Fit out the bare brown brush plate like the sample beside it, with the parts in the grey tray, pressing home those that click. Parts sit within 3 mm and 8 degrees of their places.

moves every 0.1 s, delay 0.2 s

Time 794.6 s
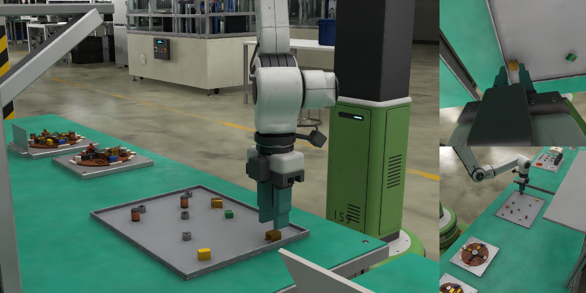C514 R520595472500600500440500580027e529541556

R500508500
R500504500
hold
hold
R500500500500500500473
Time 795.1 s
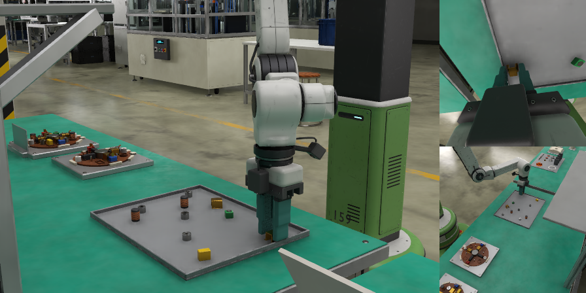C514 R520600472500600500440500580027e529541556

hold
hold
hold
hold
hold
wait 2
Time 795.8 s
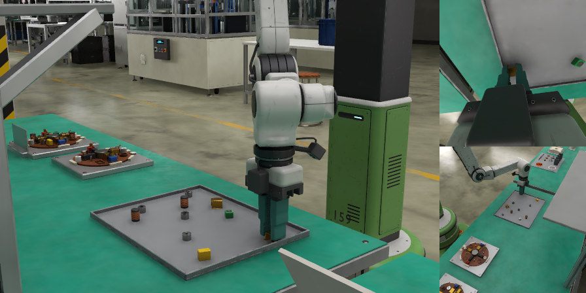C514 R520600472500600500440500580016e529541556

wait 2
R500491500
R499481502
R493471508
R486467516
R477473527
R470482535
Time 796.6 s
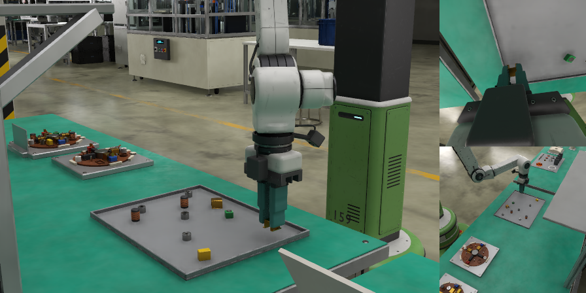C514 R519593473500600499440500580016e528542557

R466490539
R465494540
R465497540
R465499540
R465500540
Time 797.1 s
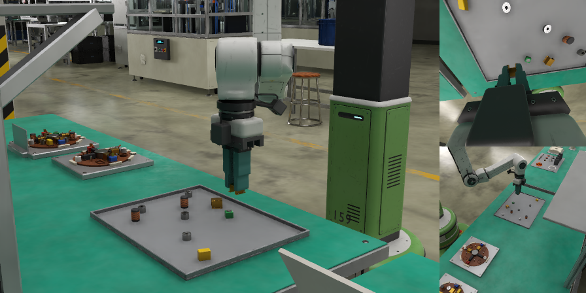C514 R503583492500600499440500580016e525545571

R465500540
R465500540
R465500540
R465500540
R466500540
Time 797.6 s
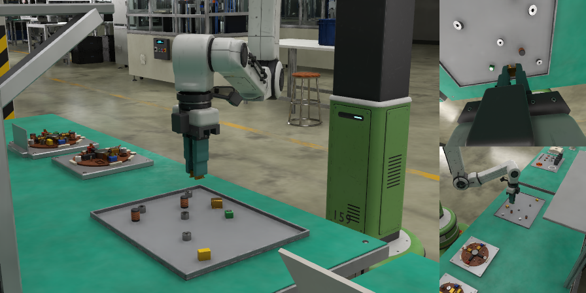C514 R484583513500600500440500580016e524546585

R466500540
R465500540
R465499539
R465499539e495499501
R465500540
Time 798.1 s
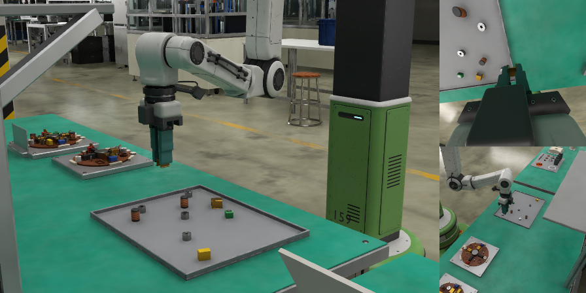C514 R464583535500600500440500580016e524546591

R465500540
R465500540
R466499540
R466500540
R465500540501500500500
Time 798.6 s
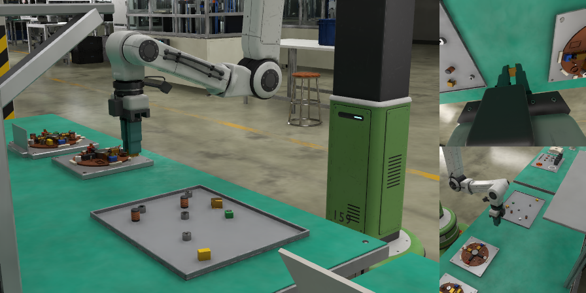C514 R445583557500600499440501580016e521546588

R465499540
R465499540
R465500540
R465502539
R470506533
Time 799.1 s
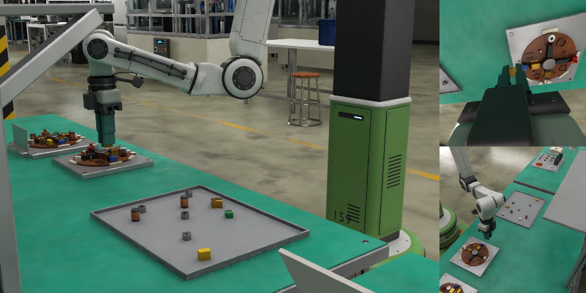C514 R427583579501600499440501580016e508543573

R476509526
R486511515
R495511505
R499507500
R500503499
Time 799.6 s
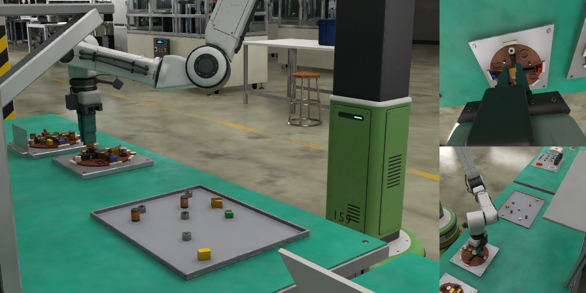C514 R413587595501600500440501580016e491537568

hold
hold
hold
R500502500
R499504500
R499505500
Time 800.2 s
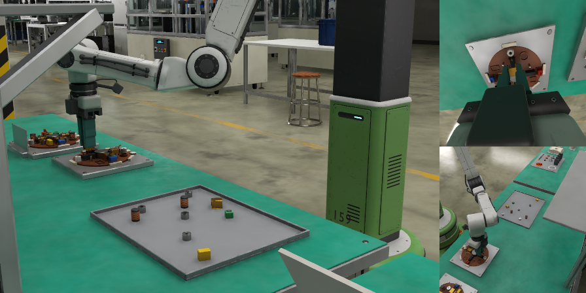C514 R412589595500600500440500580016e492538569

R500505500
R501505500
R500506500
R500506500
R500505500
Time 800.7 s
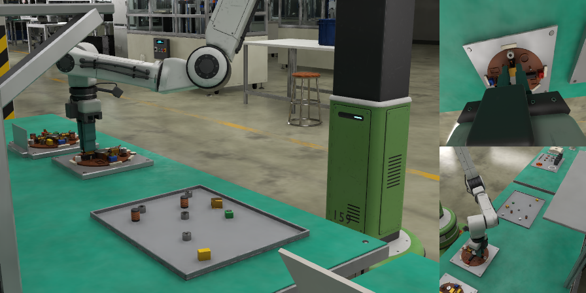C514 R412592595500600500440500580016e492538569

R500505500
R500505500
R500505500
R500504500
hold
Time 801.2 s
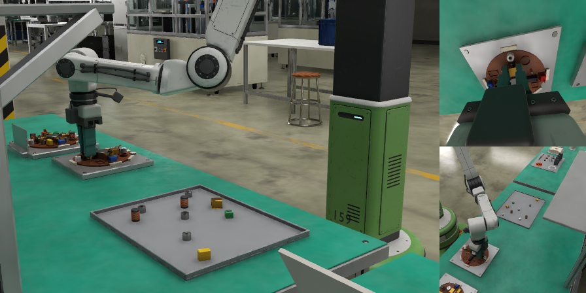C514 R412595595501600500440500580016e492538569

hold
R500506500
R500509500
R501512500
R501514500
R500514500
hold
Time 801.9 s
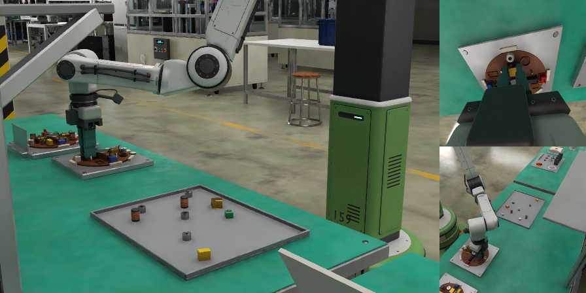C514 R412596595500600500440500580016e492538569

hold
hold
R501507500
R501502500500500500510
R501501500500500500504
hold
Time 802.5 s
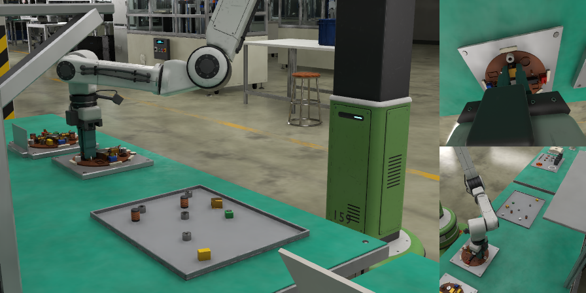C514 R412596595500600500440500580016e492538570

hold
hold
R500500500
hold
hold
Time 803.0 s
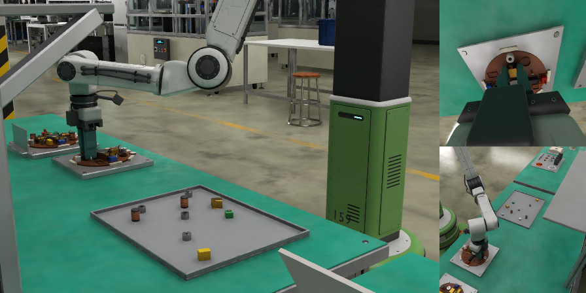C514 R412597595500600500440500580020e492538570

R500491500e498498495
R501482499
R508474492500502500500
R518472484500504500507
R527478474500505500500
R534488468500506500500
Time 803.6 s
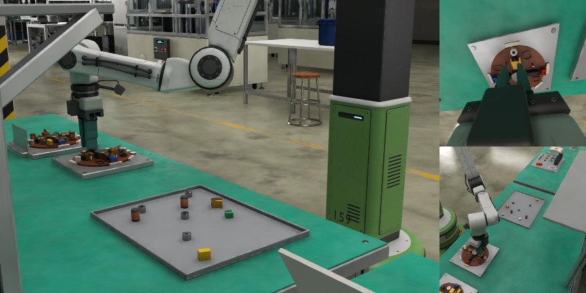C514 R415588592500600500441500581020e494538568

R537495465499507499500
R538498464499508499500
R538500463499508499500
R538500463499507500500
R538500464499507499500
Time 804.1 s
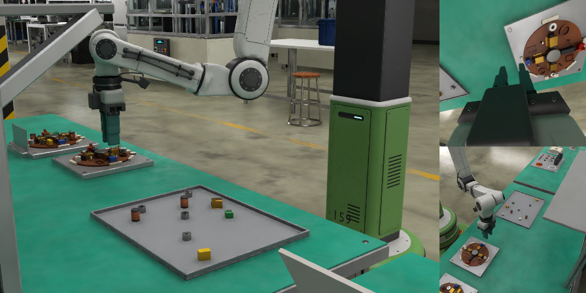C514 R433583574500600500452500588027e513545577

R539501464499508499500
R539501463500508499500
R539501463500507499500
R538501463499507499500
R538501463499507500500
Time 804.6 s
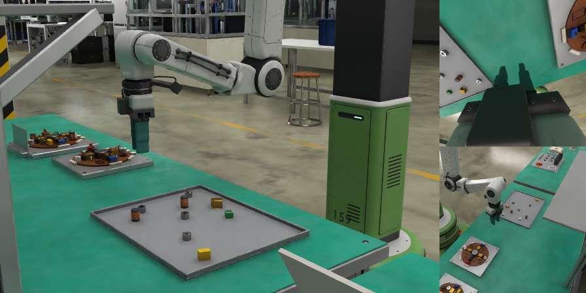C514 R454583555500600500465500594027e524545596

R539500463499508500500
R538500464500508499500
R537500464500507499500
R538501464500507500500
R538504465500507500500
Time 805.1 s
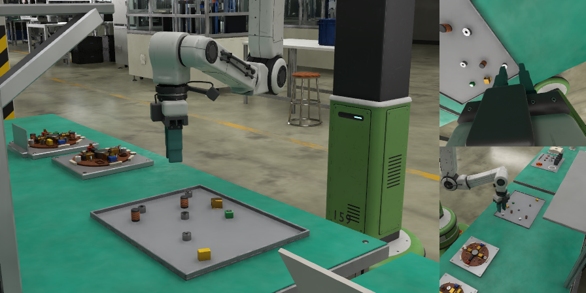C514 R474583535500600500478500598027e527545598

R536507466499507499500
R530513470499506499500
R524519477500504500500
R514519487500503500500
R505515495
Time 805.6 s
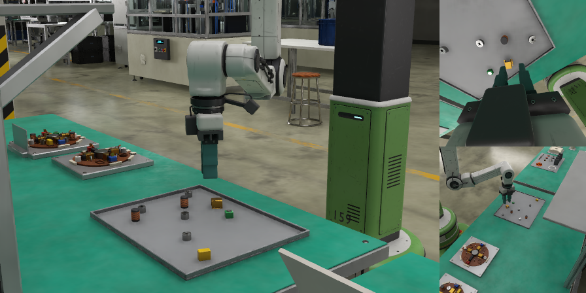C514 R493588517500600500490500600027e527546593

R500508500
hold
R500500500
hold
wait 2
R500504500500499500500
